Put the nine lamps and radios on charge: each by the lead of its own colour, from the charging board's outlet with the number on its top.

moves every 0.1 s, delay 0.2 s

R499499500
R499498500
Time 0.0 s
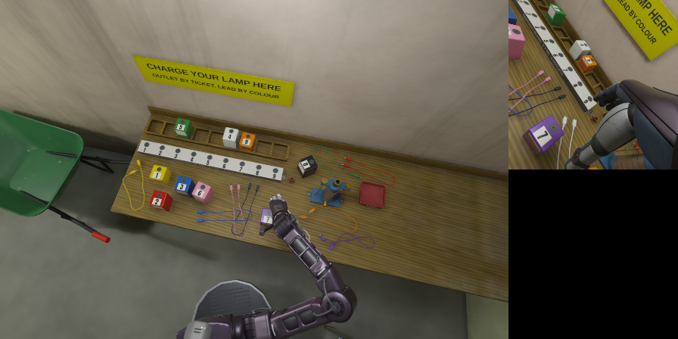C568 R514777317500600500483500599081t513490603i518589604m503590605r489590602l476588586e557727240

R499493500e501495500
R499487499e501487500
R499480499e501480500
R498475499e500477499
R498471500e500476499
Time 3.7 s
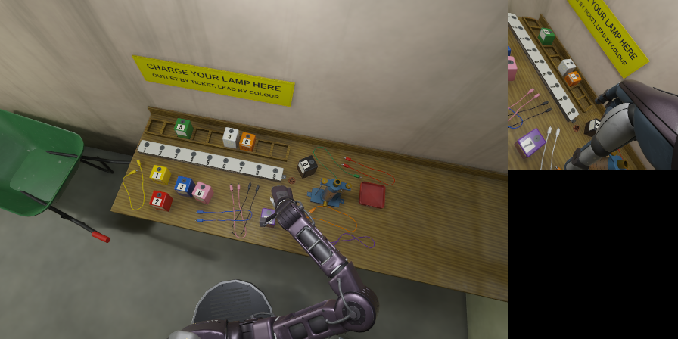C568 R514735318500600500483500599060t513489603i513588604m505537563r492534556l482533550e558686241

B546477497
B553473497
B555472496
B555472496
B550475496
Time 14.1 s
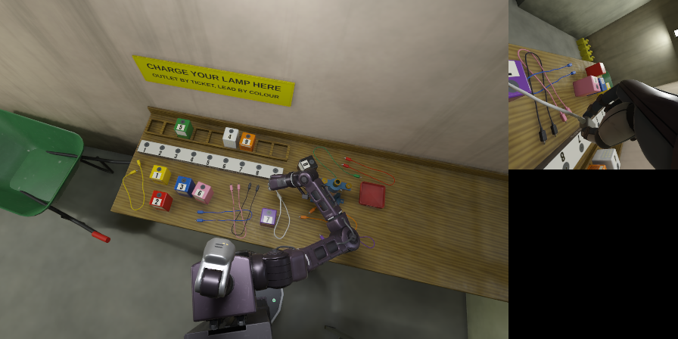C568 R513789351477593530404483478000t509531603i520549606m505538553r491536547l482535543e578760290

R505468502494518506500
R508475501494519506500e510485488
R510482501494519506500t508514495i500486494r500501500
R511488501495519505500t506509497i499491497
R512493501495519505500t505510497
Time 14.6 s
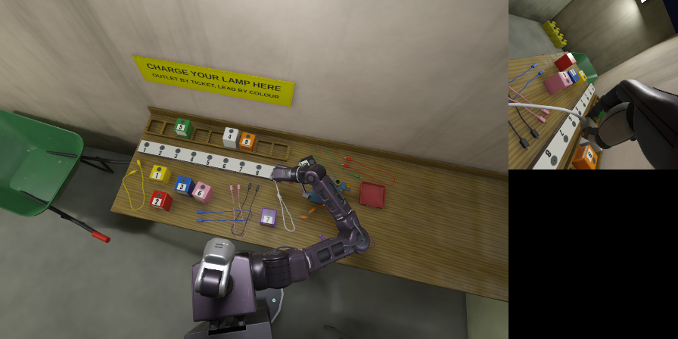C568 R517770352476594526405472515003t513529604i515549606m505538553r491536547l482535543e583752286

R514497501496520504500t501510497i501491497
R515500501496520505500
R515501501496519505500
R516502500496519506500
R517502500497520506500
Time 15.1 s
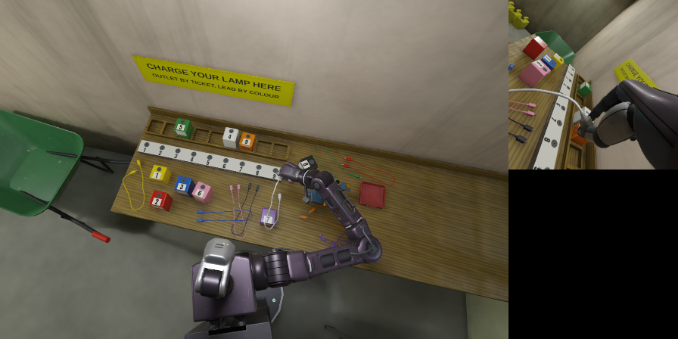C568 R523769353477594526416467544003t516528604i513550606m506538553r491536547l482535543e587746276

R518502499497520506500t499510497
R518501497497519507500
R519500496497518508500
R521500495498518509500
R523498493498517510500
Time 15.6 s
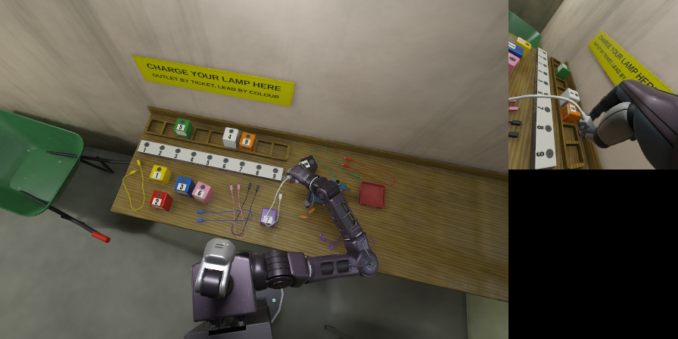C568 R533769353475593528439462570003t515528604i513550606m506538553r491536547l482535543e585757266

R525497491498517511500
R527496488499516513500t499511496i502489496
R529496486501515514500t499513496i502487496
R527503486504513513500t500515495i503485495
R523515487508512510500t501517494i503483493
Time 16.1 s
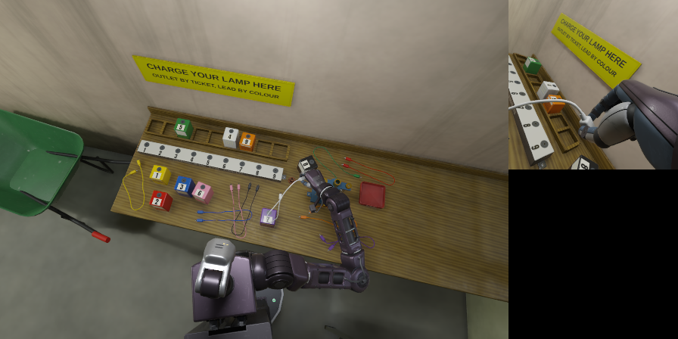C568 R545768349466588534470456585003t514528604i513550606m506538553r491536547l482535543e579769254

R514519492507510508500t501515495i502484494
R506513497500508506500t501509497i501490496
R500506501496505504500
R499502501496502502500
hold
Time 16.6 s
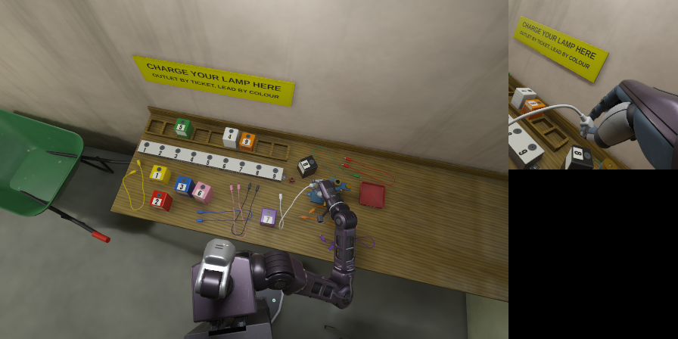C568 R554773345460580545493448585003t513528604i513550606m506538552r491536547l482535543e570778245

hold
hold
R498499501
hold
hold
